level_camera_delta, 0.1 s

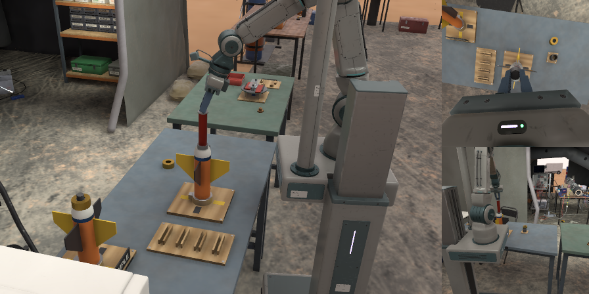R -41 549 1312, -35 94 0, 1 0 100, 18. Base. Camera 1685, 1 47 88, 100 -3 0

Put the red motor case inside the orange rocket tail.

R501522500500500500483 B500500500
